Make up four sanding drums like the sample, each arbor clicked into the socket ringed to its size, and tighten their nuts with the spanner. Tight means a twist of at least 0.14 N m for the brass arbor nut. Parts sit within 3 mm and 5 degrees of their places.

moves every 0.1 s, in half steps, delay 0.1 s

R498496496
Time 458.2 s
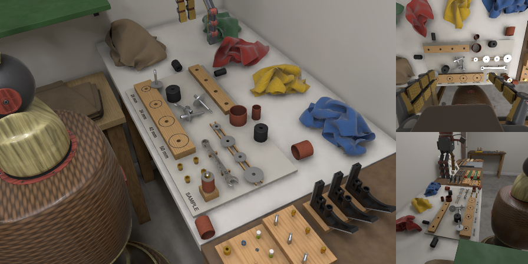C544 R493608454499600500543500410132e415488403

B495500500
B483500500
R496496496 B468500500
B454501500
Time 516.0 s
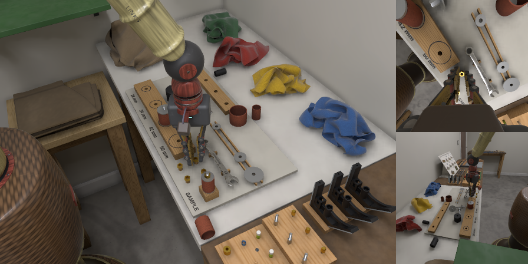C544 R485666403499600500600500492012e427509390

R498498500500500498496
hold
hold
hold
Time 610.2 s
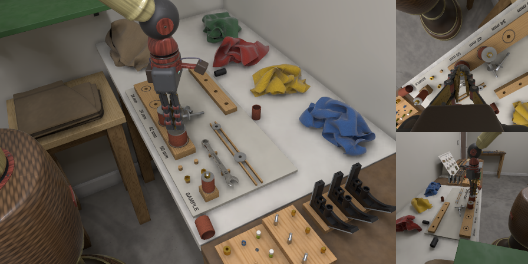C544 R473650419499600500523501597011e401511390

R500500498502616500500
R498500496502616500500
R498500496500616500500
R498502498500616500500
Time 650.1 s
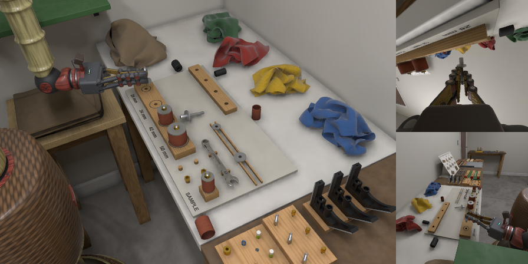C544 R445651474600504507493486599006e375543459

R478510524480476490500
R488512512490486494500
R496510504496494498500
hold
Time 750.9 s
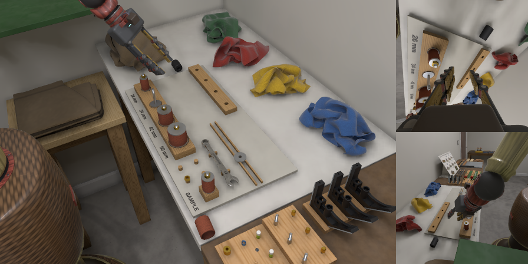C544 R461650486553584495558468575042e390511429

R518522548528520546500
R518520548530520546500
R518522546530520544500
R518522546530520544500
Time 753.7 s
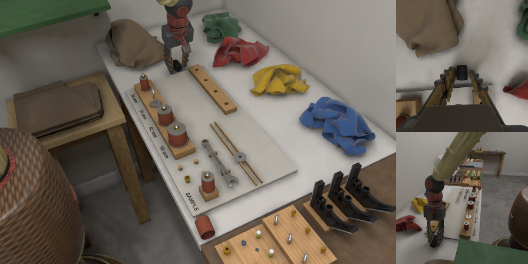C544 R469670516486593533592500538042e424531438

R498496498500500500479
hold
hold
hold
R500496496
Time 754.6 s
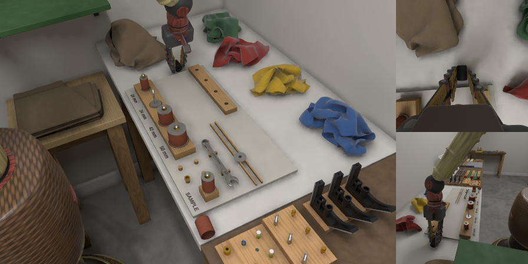C544 R469670516486593533592500538027e424532438

hold
hold
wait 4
R500484496
R498470494500500498500
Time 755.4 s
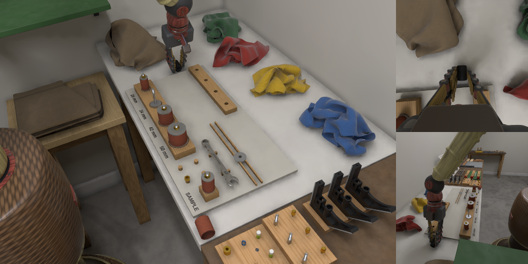C544 R469669516486594533592500538026e424531438

R494456482492496490500
R488450466482488480500
R482456450474482472500
R478466440468480466500
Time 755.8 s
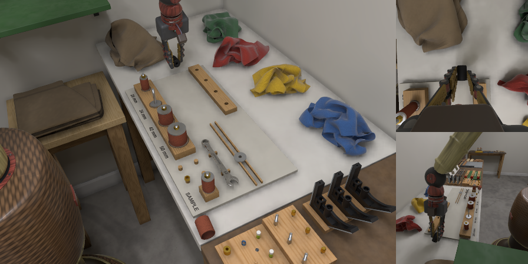C544 R467661509496597522589493546026e416522435

R480472438466478462500
R482470438464478460500
R482472436464478460500
R480470436464478460500
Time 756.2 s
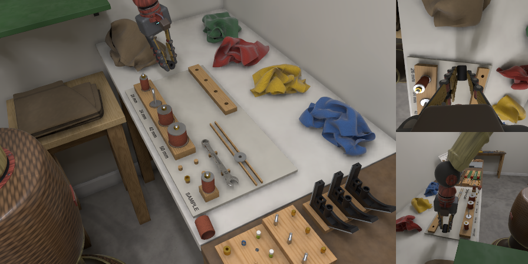C544 R463656498519598502578484560026e407515434

R480470436464478460500
R480470438466478460500
R480472438466478460500
R480470438466478460500
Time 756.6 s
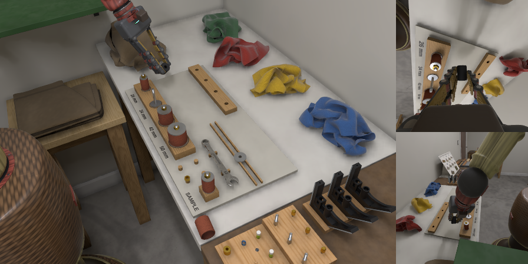C544 R459650483550585483559481578026e392511434

R480470440466478460500
R480472438464478460500
R480474438464478458500
R480474440466478460500
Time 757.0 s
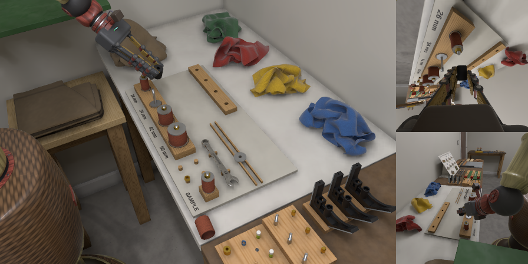C544 R455644471575561475540488591026e384512435

R480480444468480462500
R482486450472482466500
R486498466482488476500
R492508480490494488500
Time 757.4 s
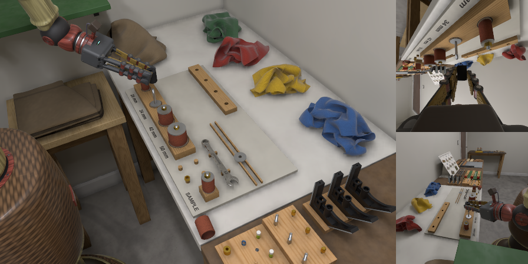C544 R451642461590538477526498597026e379518440

R498508492
hold
hold
hold
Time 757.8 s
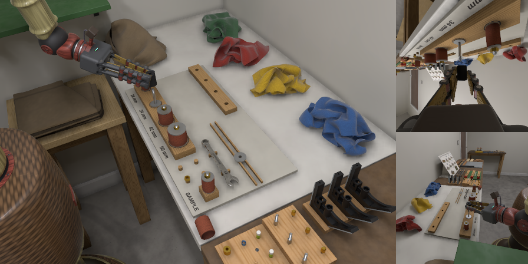C544 R451644461590536477525500597026e379520442

R498496496
hold
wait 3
R500504494498500498500
R500512492496500500500
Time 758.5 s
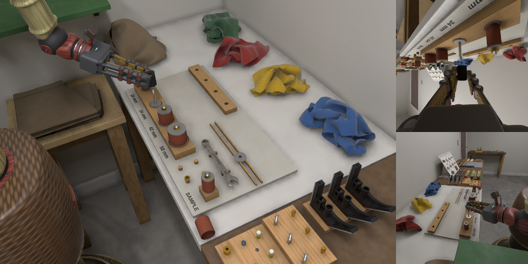C544 R451643460590536477525500597026e379519442

R500516494
R500514496
R498510496
R498508496
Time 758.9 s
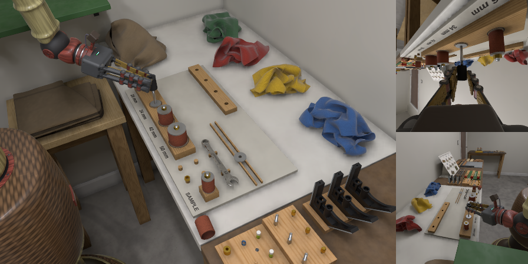C544 R451647460590535476525502597026e380522444

hold
hold
R500498496500500500504
hold
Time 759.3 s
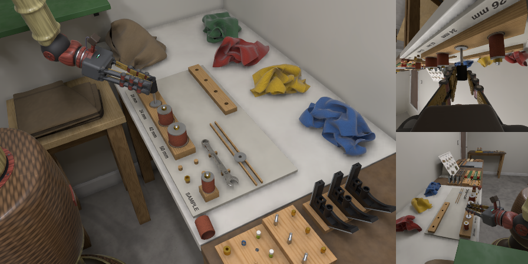C544 R451648460590536476525501597027e380523445

hold
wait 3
R500506496
R500516496
R500528496
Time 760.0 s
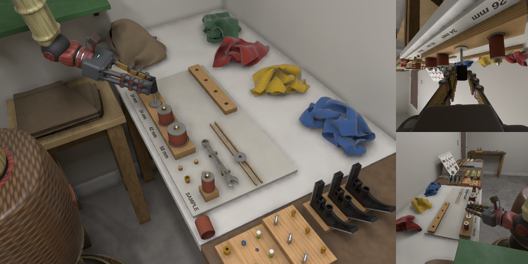C544 R451649460590536476525501597028e380524445

R500536498
R500538496
R498534496
R500524496
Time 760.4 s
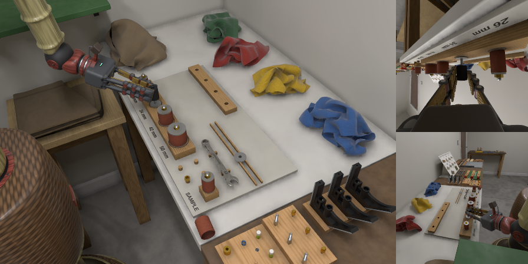C544 R451657460591535476525502597028e382532451

R500514498
hold
R500500496500500500511
hold
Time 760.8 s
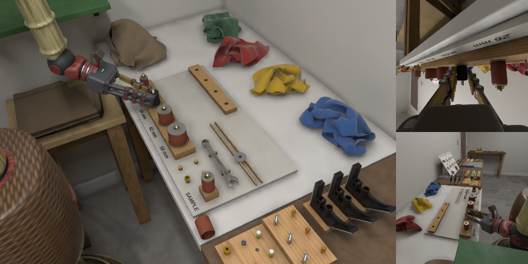C544 R451660460591535476525502597028e382534452

hold
hold
hold
hold
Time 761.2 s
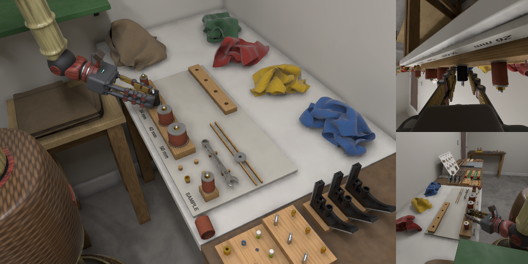C544 R451661459590535476525502597037e382534452

hold
hold
R486490502
R474482506
R464462506
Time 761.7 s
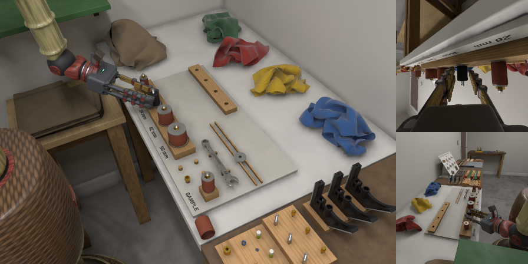C544 R450660460591535476525502597039e380533452

R464440504
R476414500502502500500
R494404492504508500500
R512432470516522502500
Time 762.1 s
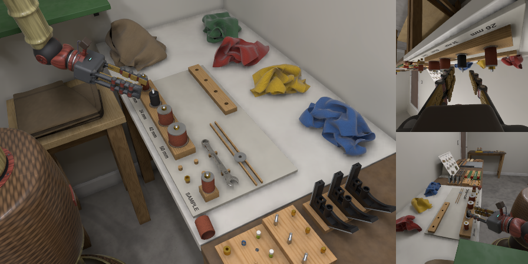C544 R444649461591535476525501597039e375524446

R522472450528536502500
R526494442534544500500
R524498442536546498500
R520498442536546498500
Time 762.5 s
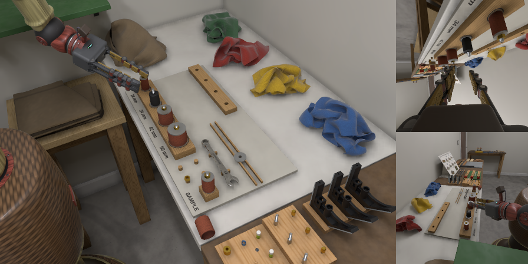C544 R447641453583542464546485588039e379515437

R520498440534546498500
R520496440534546496500
R520498442532546494507
R522498444532546492500
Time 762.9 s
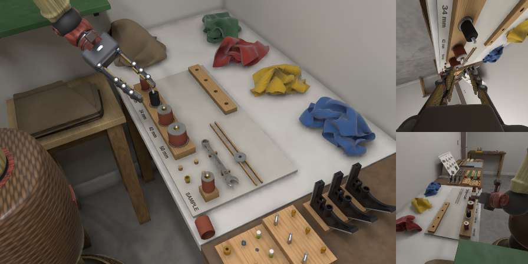C544 R453641439567553448573462557039e387511429

R522498444532546490500
R520498444530546490500
R520496444530548490500
R520498446528548488500
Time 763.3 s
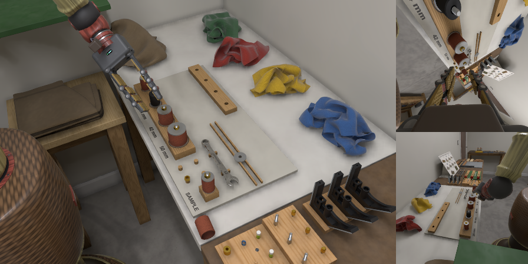C544 R457641429554560441583449524042e391509423

R520498446528548486500
R520498446528548486500
R520496444526546486500
R520496446524546484500
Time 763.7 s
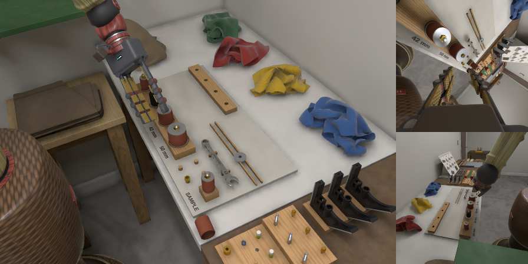C544 R462641417536570439577440477046e397506413

R520498446524548484500
R520498448524550484500
R520498446524548484500
R520498446522548482500
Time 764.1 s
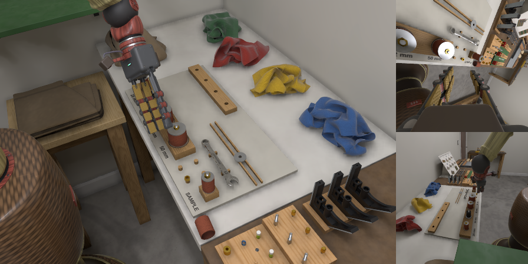C544 R466642407524577441558440446046e400505407

R518498446520548482500
R520496448520550482500
R520496450520550482500
R520498448518550482500
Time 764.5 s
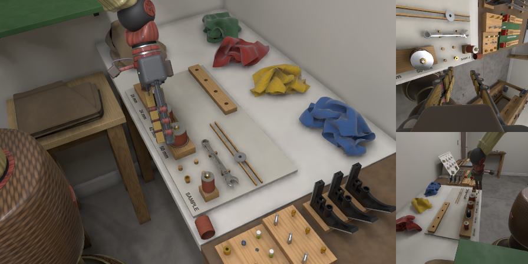C544 R471642397514583446526445421046e402504399

R520498448518548480500
R520498448518550480500
R520496448518550480500
R520496450516550480500
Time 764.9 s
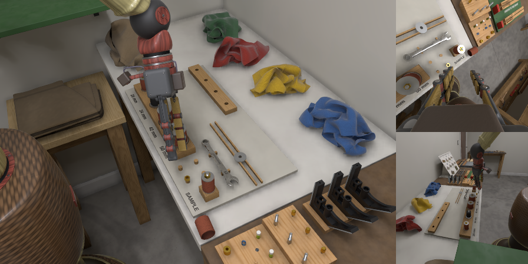C544 R475642386507589455487456411046e403503391

R520496450514550480500
R520498450514550482500
R520498450516550482500
R520498450514550480500
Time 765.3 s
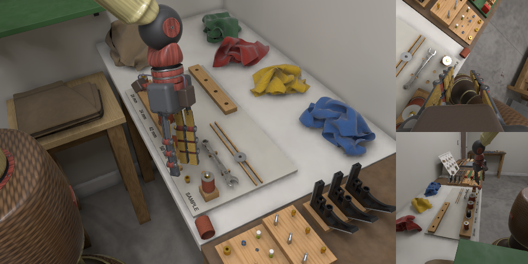C544 R480642376504593463449470419046e404503385

R518496450514550480500
R518496452514550480500
R520500452512550480500
R518514456510546482500
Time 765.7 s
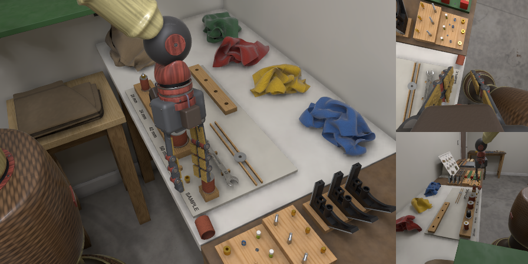C544 R485642364506596473416490446046e405503377

R514532464508540484500
R508558480506524490500
R502574494
R498564500
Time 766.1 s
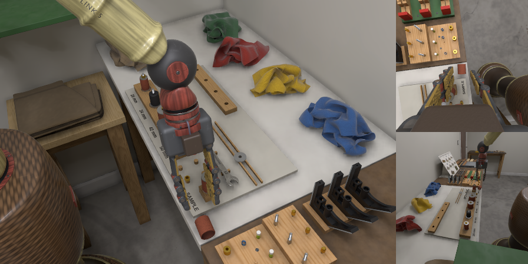C544 R488652358508597477405500468046e412509374

R496540502
R496514502
hold
hold
